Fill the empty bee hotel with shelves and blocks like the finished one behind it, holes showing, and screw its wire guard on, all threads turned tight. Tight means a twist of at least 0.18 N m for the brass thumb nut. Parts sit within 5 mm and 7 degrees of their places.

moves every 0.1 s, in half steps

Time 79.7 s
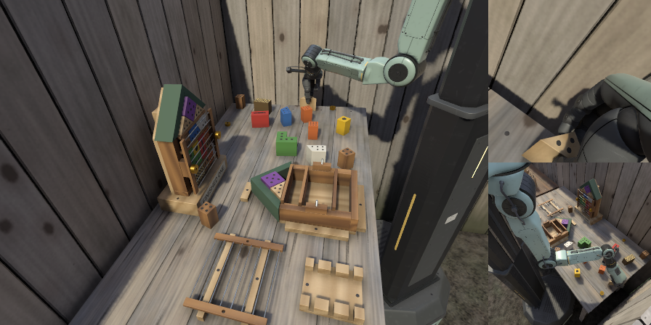C537 R562644564500600500527500596025t520533648i531577649m508578650r487549577e619584472

Ri499489497r500500497
Rt501521494m499490496r500500497
Rr500500497
Rr500500497
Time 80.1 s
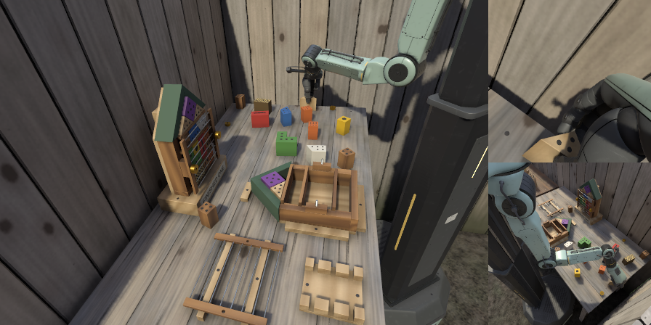C537 R562644564500600500527500596024t519534648i531577649m507578649r487548573e619584472

R500496500t502520494r500501497
R500482500
R498466496r500501497
R489444484500494500500
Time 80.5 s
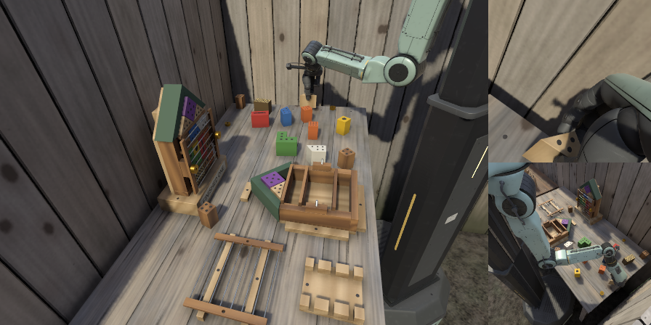C537 R562638563500600500526500597024t520534648i531577649m507578649r487550570e619584472

R480430467500488500500
R463428443500480500500r500501498
R450434420498472499500
R443448405498468499500
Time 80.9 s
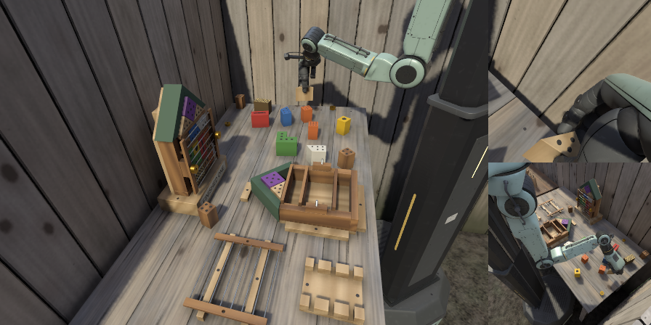C537 R553623549500600501509499600024t520534648i531577649m507578649r487551567e622584469

R441462399497466500500
R442472394497464500500
R441480391497462500500
R444486388499462502500
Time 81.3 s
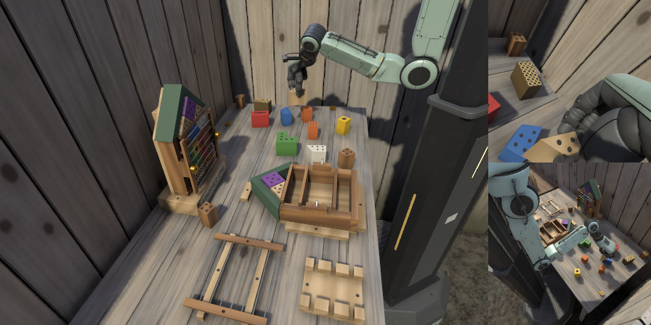C537 R541617526500600501482499598024t520534648i531577649m507578649r487551567e627585465

R448490386499462502500
R450494386497462500500
R453496385497462500500
R456498382497462500500
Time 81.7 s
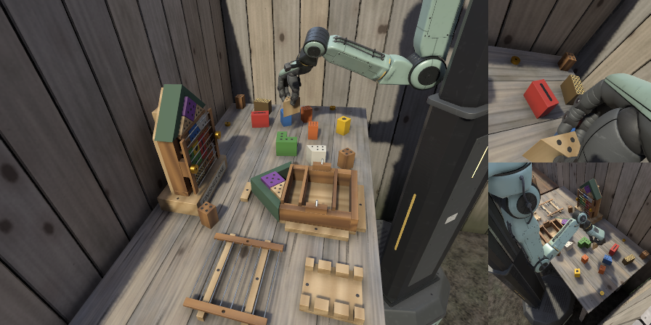C537 R532616504500600501459499591024t520534648i531577649m507578649r487551567e630584465

R460500380497462500500
R462502380497462500500
R465502379497462500500
R468504379497462500500
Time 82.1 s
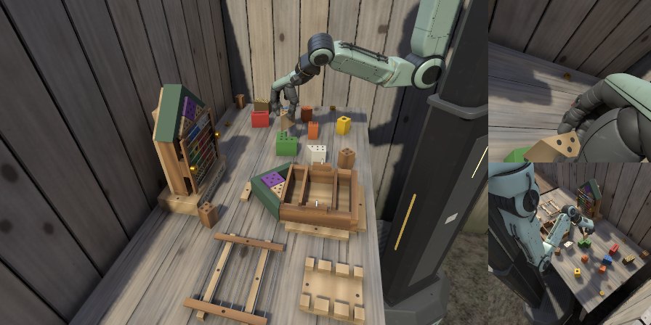C537 R523616474500600501432499574024t520534648i531577649m507578649r487551567e629584466

R469504377497462500500
R472504377497462500500
R475506376497462500500
R479510377497462500500
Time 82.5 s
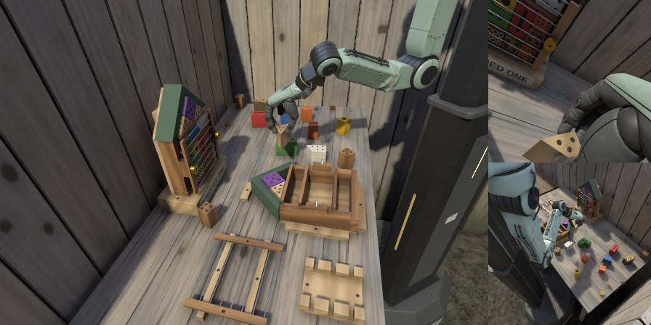C537 R518617448500600501414499552024t520534648i531577649m507578649r487551567e624585465

R482512380497462500500
R486514392497468500500
R490516410498474499500
R494520441498482499500
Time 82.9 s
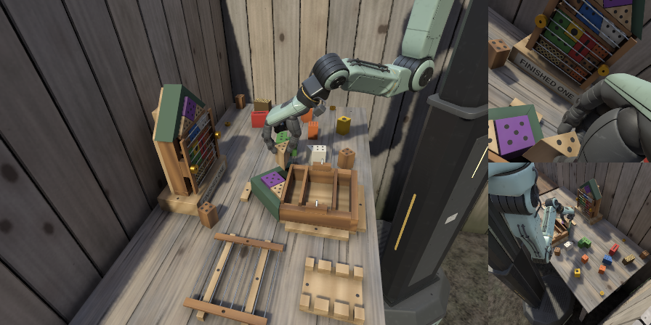C537 R516621426500600501405500532024t520534648i531577649m507578649r487551567e619584462

R498522469497490500500
R500514487
hold
Rt503520494i497489496m501490496r499501500
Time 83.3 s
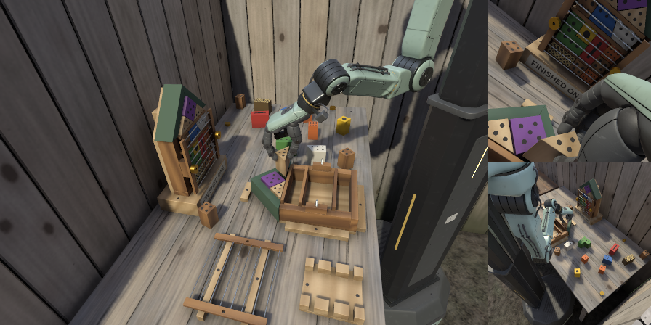C537 R516623424500600500404500529024t520534648i531577649m507578649r487551567e619584461

hold
R498500499
R498502499
R498504499
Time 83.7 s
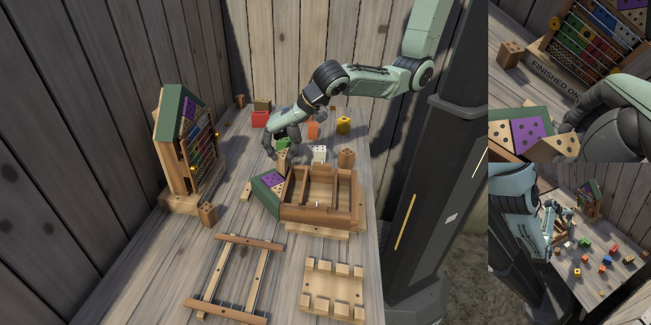C537 R516623423500600500404500529024t520534648i531577649m508577649r486552567e619584461

R498504499
R500504500
R500506500
R500510500
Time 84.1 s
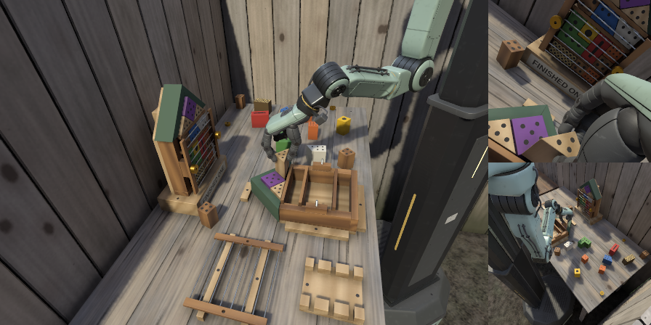C537 R516625423500600500404500529024t520534648i531577649m508577649r486552567e619584461

R501508496
R502504491
R500502493
R500504497
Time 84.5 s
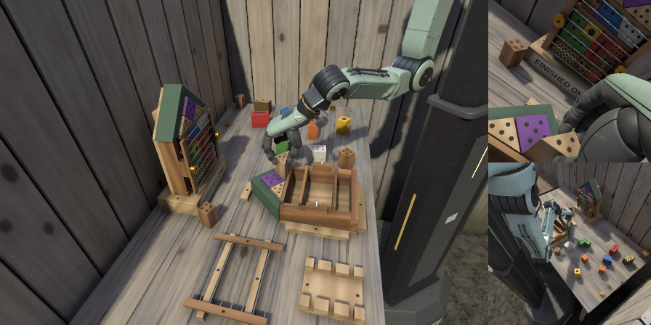C537 R516626422500600500404500529024t520534648i531577649m508577649r486552567e618584461

R500506500
R500508500
R500510500
R500510500
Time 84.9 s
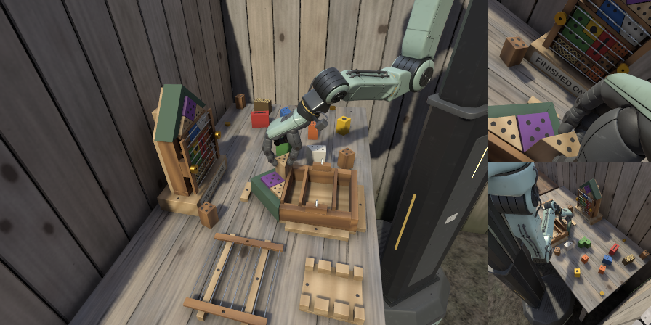C537 R516628422500600500404500529024t520534648i531577649m508577649r486552567e619584461

R500506500
hold
hold
R500508500
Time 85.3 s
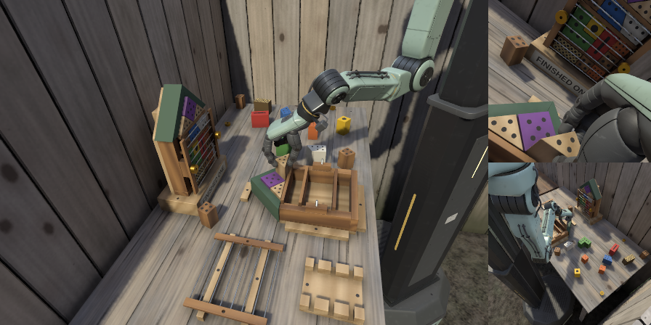C537 R516629422500600500404500529024t520534648i531577649m508577649r486552567e619584461

R500516500500498500500
R502522501
R502526504
R500522503t501520494i498489497
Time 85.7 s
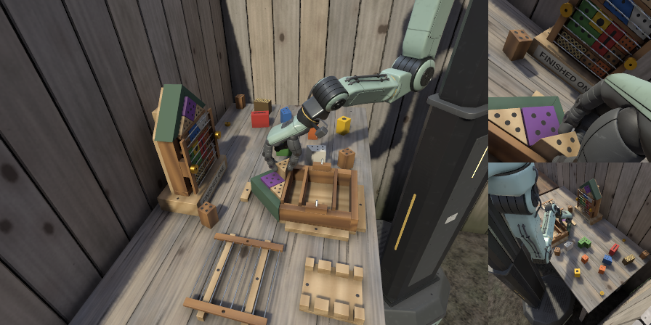C537 R516634422500600500404500528024t520534648i531577649m508577649r486552567e620584462

R502514501t501515496i498492498m500492497
R502506501t500505499i499497499m500497499
Rt500499500i500500499m500501500
R500500500i500501500
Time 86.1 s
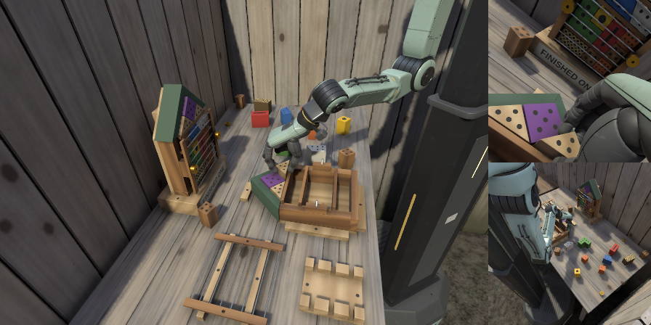C537 R516635422500600500404500528027t520532648i531578649m508578650r486552567e620584462

Ri500501500m500501500
R500500500500498500500t501500500i500501500m500501500
Rt500498500i500503500m500503500
Rt500497500m500503500
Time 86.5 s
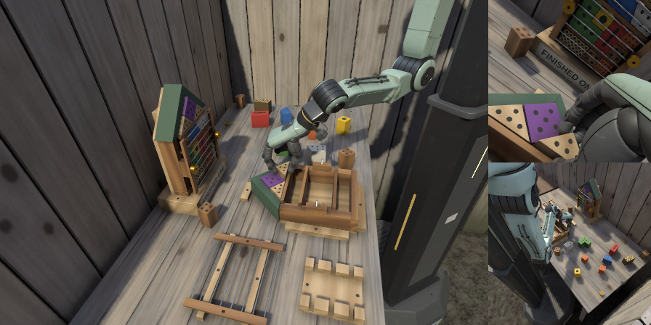C537 R516635422500600500404500527031t520531648i531581649m508581650r486552567e620584462

hold
Ri500501500m500502500r500498504
Ri500501500r500499506
Ri500502500r501499506
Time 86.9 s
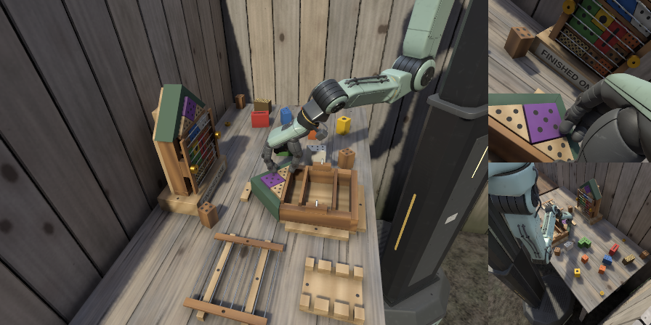C537 R516635422500600500404500527035t520529648i531582649m508583650r486550572e620584462

Rt499499500m500501500r501499507
Rr501499506
Rr500499505
R500498500r500499503
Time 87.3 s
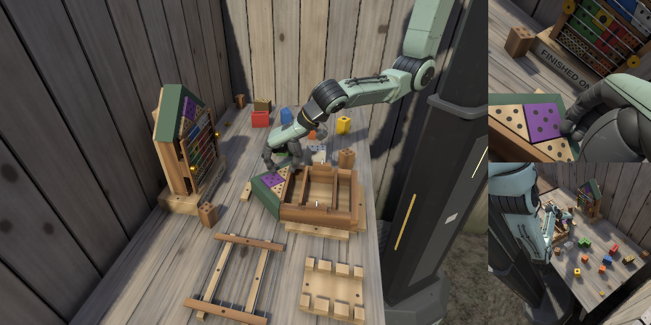C537 R516635422500600500404500527036t519528648i531584649m508584650r487549579e620584462

R500490500
R500480500
R500468500
R500462500
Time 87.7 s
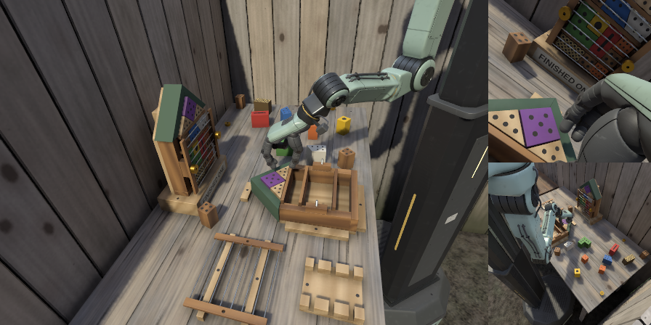C537 R516630422500600500404500527036t519528648i531584649m508584650r487548580e620584462

R500468500
R500478500
R500488500
hold
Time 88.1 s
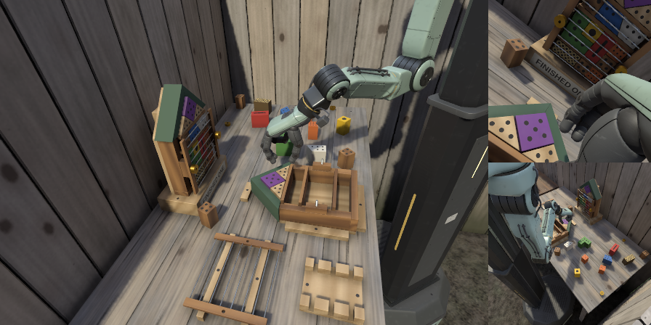C537 R516626422500600500404500527036t519528648i531584649m508584650r487548580e619584462

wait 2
Rt500495501i499506502m500496498
Rt500483503i496519503m499480484
Rt500469502i493530502m499469461
Rt500466499i493529499m500476454
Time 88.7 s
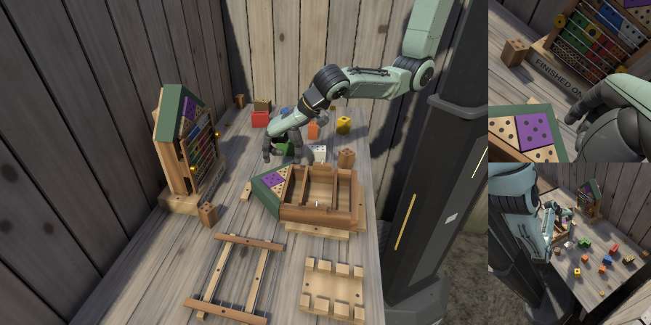C537 R516626422500600500404500527052t519512651i527603653m507563632r487548580e619584462

Rt500475496i493522495m501489463
Ri495511496m501498478
Rm500499489
Rm500500494
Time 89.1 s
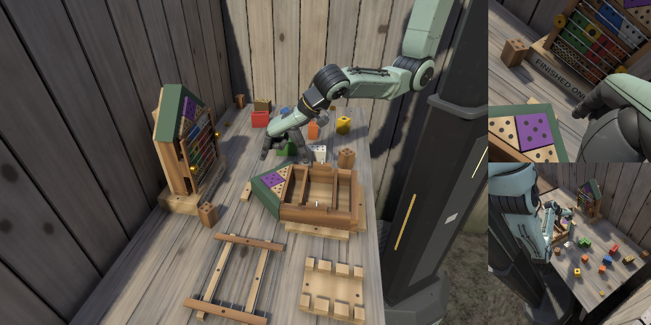C537 R516626422500600500404500527079t519487647i520620650m508552592r487548580e619584462

hold
hold
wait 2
R510502510500498500500t500507502i499501500
R523504522500496500500t500510502i499497500
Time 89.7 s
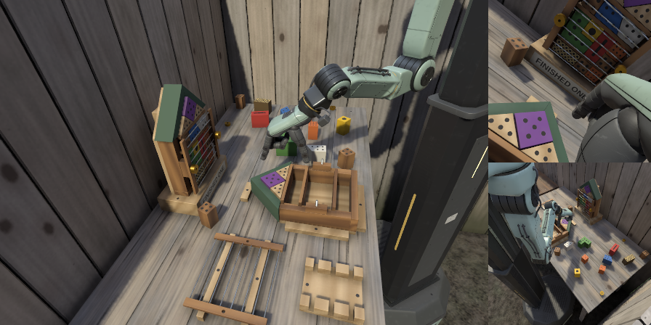C537 R517626424500600500404500526077t519490648i519620650m508553590r487548580e620584462

R541508538500492500500t501513501i500493500
R556510552500488500500t500512500i500490500
R571512565500486500500t500510500i500490500
R581516573500484500500t500509500i500490500
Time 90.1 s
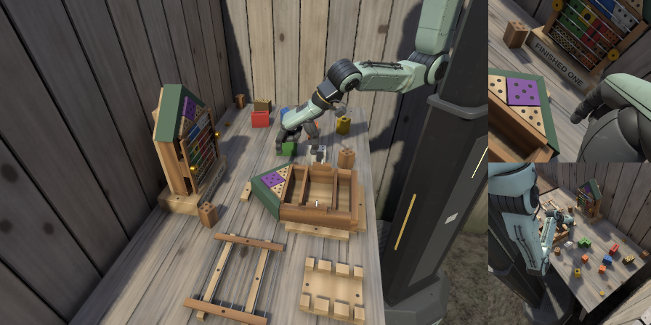C537 R530628436500600500401500517056t519505649i519608650m508553590r487548580e635584470

R584518575500484500500t500505500i500496500
R582518574500484500500t500504500i500497500
R571520563500486500500t500503500i500497500
R556522552500490500500t500504500i500495500m500500499r500500499
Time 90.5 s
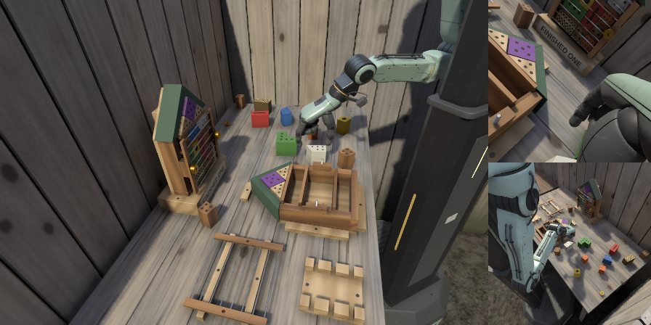C537 R546632450500600500400500507049t520510649i519603650m508553590r487548580e659579474

R535524534500494500500t500499500i500501500m500499500r499500500
R517522518t500499500i500501500m500499500r499500500
R505514506501498498500t500508500i500492500m500500499r500500499
Rt500501500i500500499m500501500r501500500
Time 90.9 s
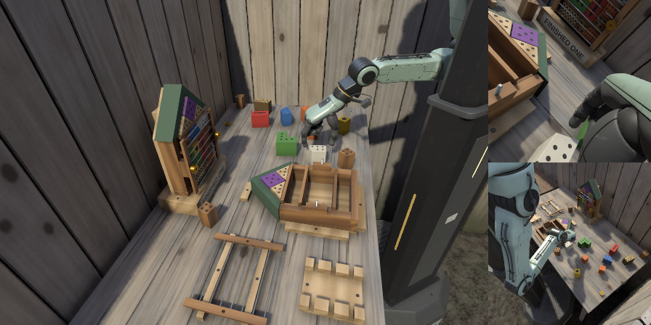C537 R551636455500600500400500503042t520514649i519598650m508552589r486548579e666576471

Rt500503500i500498500
Rt500497500i500504500m500500501r500500501
Ri500501500
R500506500
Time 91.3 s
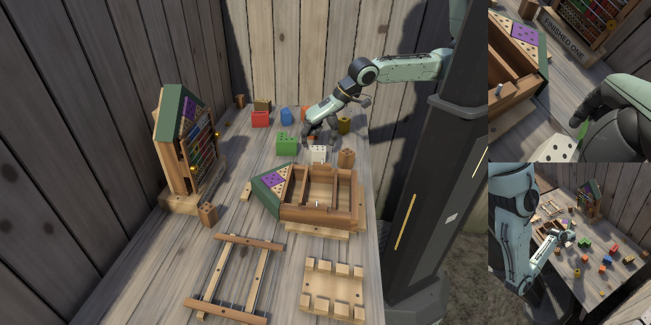C537 R551636455500600500400500503045t520512649i519601650m508553590r487548580e666576471

R500514500
R500520500
R500524500
R502524501
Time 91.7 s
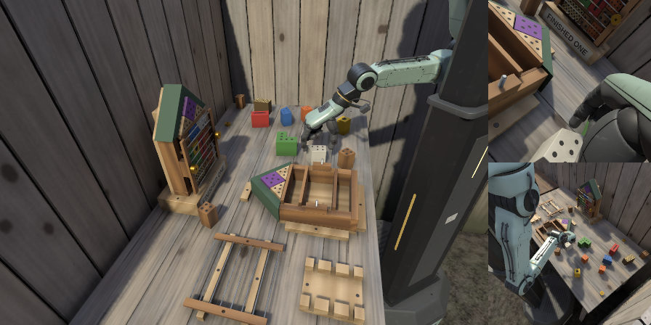C537 R551641455501600500400501503045t520512649i519601650m508553590r487548580e666576471

R500518500
hold
R500502500
hold
Rt500503500i500496500
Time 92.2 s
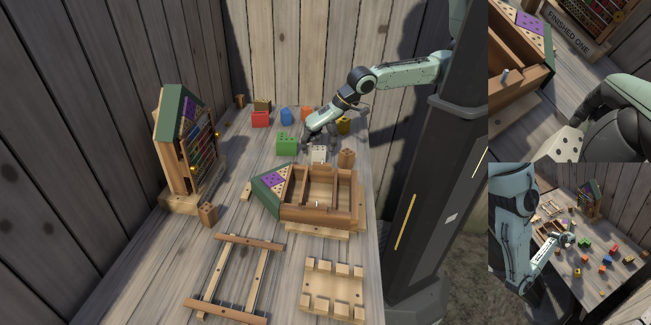C537 R551643455500600500400500503045t520512649i519601650m508553590r487548580e666576471

Rt500505500i500495500
Ri500495500
Rt500504500i500495500
Rt500504500i500495500
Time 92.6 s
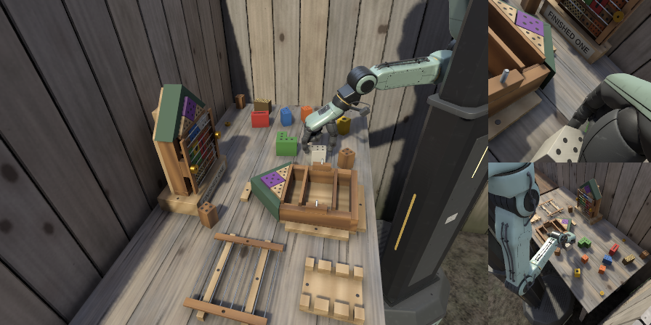C537 R551643455500600500400500503037t520517649i519595650m508552590r487548580e666576471

Rt500504500i500495500
Rt500504500i500495500
hold
Rt501513498i502487498m500500497r500501497
Rt501523496i503478496m500500496r500500496
Rt501525495i503475495
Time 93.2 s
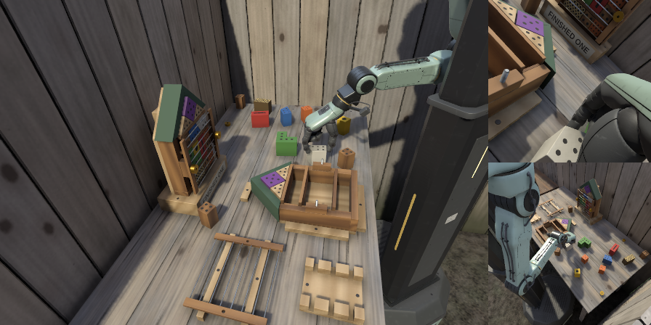C537 R551643455500600500400500503033t520520649i520591650m508552588r486549578e666576471

Rt502526494i503474494m500500496r500500497
Rt502526494i503474494m500500496r500500497
Rr500500497
Rm500500496r500501497
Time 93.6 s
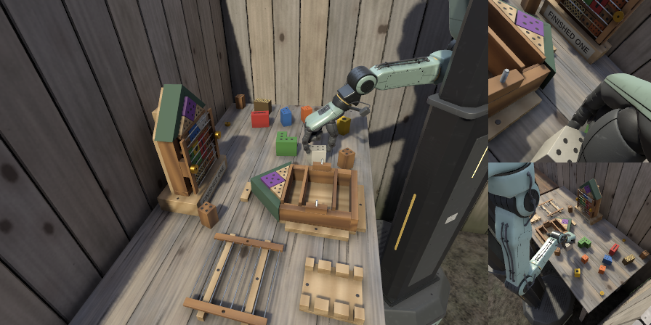C537 R551643455500600500400500503031t520521649i520591650m508553583r487549574e666576471

R500490500m500500496r500501497
R500474500
R501450496500498500500m500500497r500501497
R501424488500492500500
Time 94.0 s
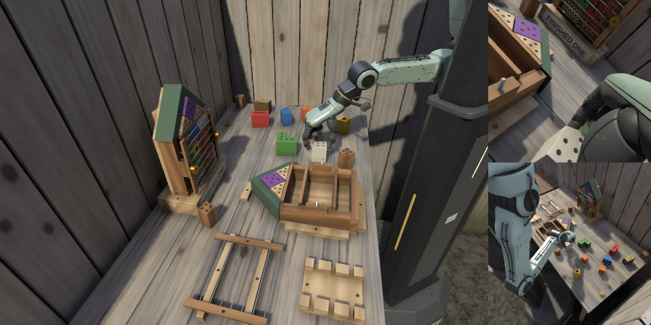C537 R551637455500600500400500503031t520521648i520591650m508553578r486550570e666576472

R502408477500480500500m500501498r500501497
R503404460500466500500
R501418446498454499500
R495440439498446499500
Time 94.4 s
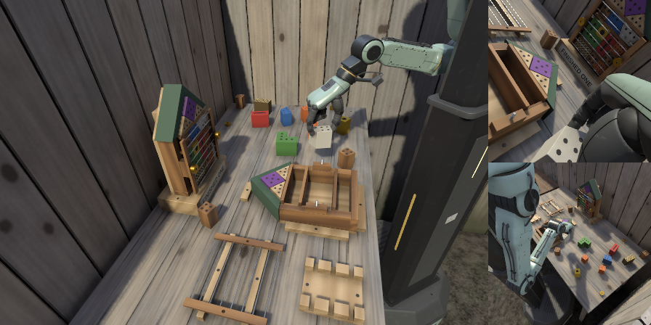C537 R551620448500600500401500484032t520521648i520591650m508553577r486551568e663577472

R488462439498442499500
R483478442498442499500
R477488450498442499500
R472496454498442499500
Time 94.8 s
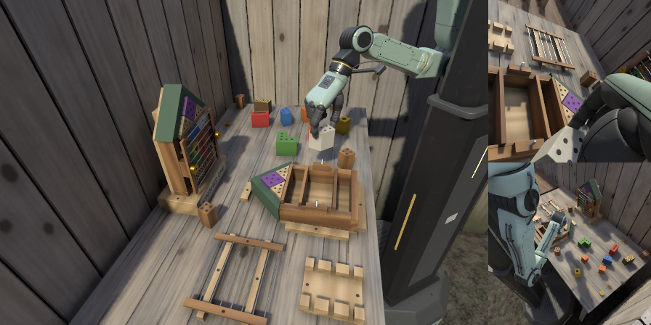C537 R549612434500600500420500440032t520521648i520591650m508554577r486551567e650581470

R464500458498444499500
R456504462498444499500
R450508467498442499500
R444514471498442499500
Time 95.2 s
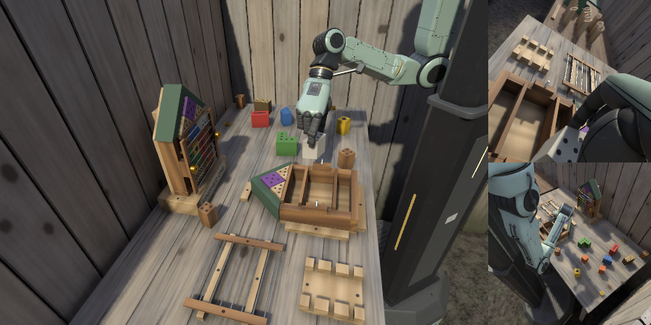C537 R540613426500600500453501412032t520521648i520591650m508554577r486551567e630584466

R444520478498448499500
R448530483499456502500
R460536490499468502500
R479534494500482500500
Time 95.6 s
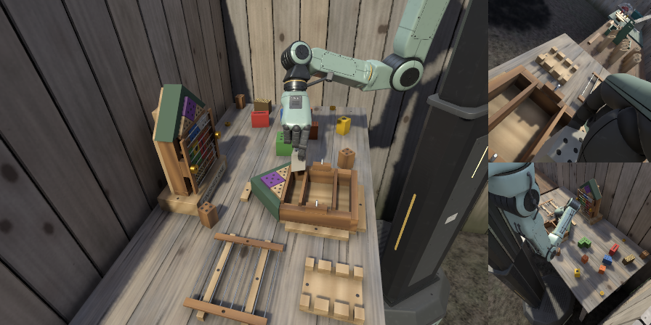C537 R529619422500600500485500401032t520521648i520591650m508554577r486551567e611583464

R493524500
R500512500
R502502501499500502500
hold
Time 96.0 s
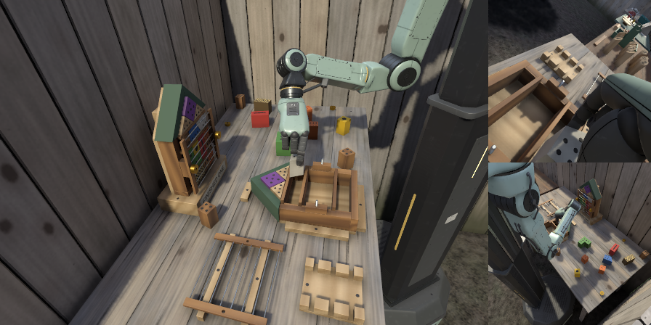C537 R528623421500600500488500401032t520521648i520591650m508554577r486551567e610583463

hold
R500500500
R501502498
R501506498500498500500
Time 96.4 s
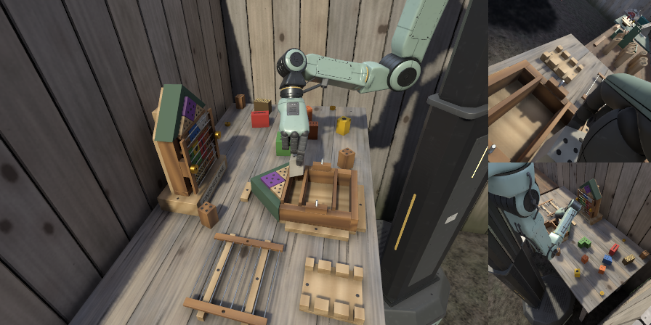C537 R528623421500600500488500401032t520521648i520591650m508554577r486551567e610583463

R500508500
R500510500
R500512500
R500512497
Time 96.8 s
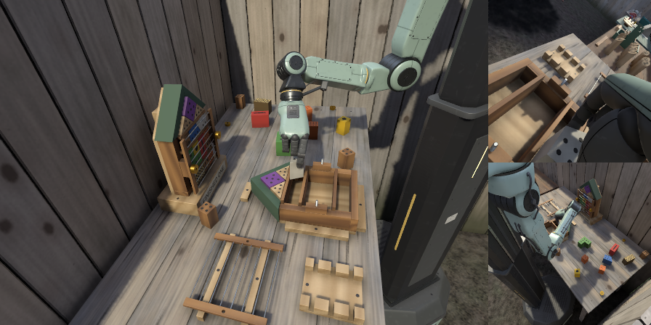C537 R528625421500600500489500401032t520521648i520591650m508554577r486551567e610583463

R500510497
R500510500
R502510501
R502510501
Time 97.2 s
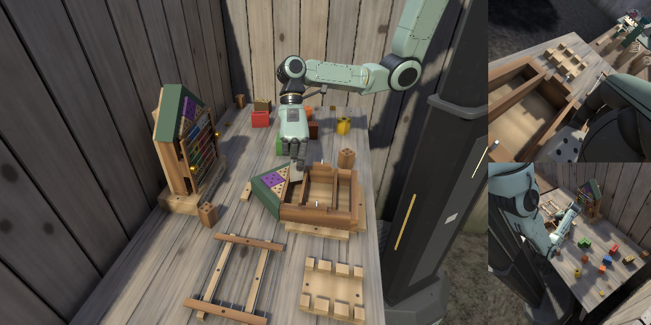C537 R528628421500600500489500401032t520521648i520591650m508554577r486551567e610583463

R500508500
R500506500
hold
hold
